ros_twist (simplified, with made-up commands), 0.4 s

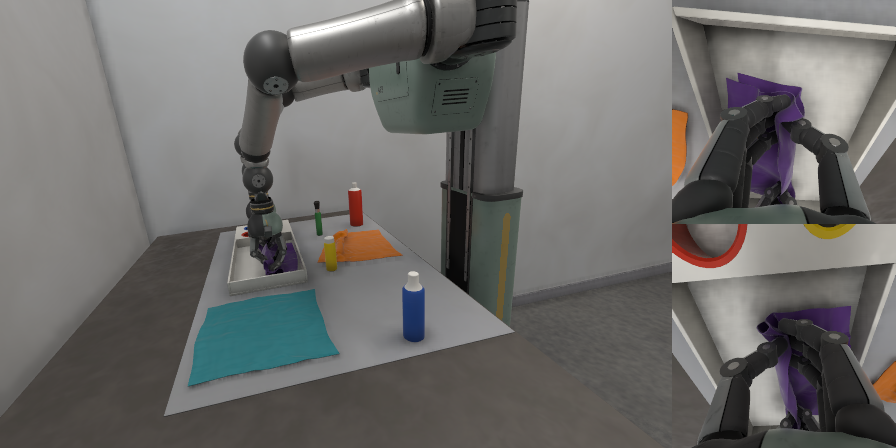R 473 -249 34, 0 0 -100, -100 0 0, 0, tips 0 -5 142, 23 3 144, 0 12 148, -23 5 145. L 466 -83 33, 0 1 -100, 100 -1 0, 0, tips 0 5 143, 23 -2 144, 0 -12 147, -23 -3 145. Base. Camera 458 780 394, -20 -93 -30, -97 23 -8

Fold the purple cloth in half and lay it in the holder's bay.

right_twist: {linear: {x: 0.000, y: 0.000, z: 0.000}, angular: {x: 0.00, y: 0.00, z: 0.00}}
right_gripper: {position: 0.017}
right_thumb: {thumb_x: 0.000, thumb_y: -0.033, thumb_z: 0.008}
right_index: {index_x: 0.000, index_y: 0.018, index_z: 0.002}
right_middle: {middle_x: 0.000, middle_y: 0.019, middle_z: 0.004}
right_ring: {ring_x: 0.000, ring_y: 0.018, ring_z: 0.004}
left_twist: {linear: {x: 0.000, y: 0.000, z: 0.000}, angular: {x: 0.00, y: 0.00, z: 0.00}}
left_gripper: {position: 0.018}
left_thumb: {thumb_x: 0.000, thumb_y: 0.033, thumb_z: 0.007}
left_index: {index_x: 0.000, index_y: -0.019, index_z: 0.003}
left_middle: {middle_x: 0.000, middle_y: -0.021, middle_z: 0.004}
left_ring: {ring_x: 0.000, ring_y: -0.022, ring_z: 0.004}
cmd_vel: {linear: {x: 0.000, y: 0.000}, angular: {z: 0.000}}
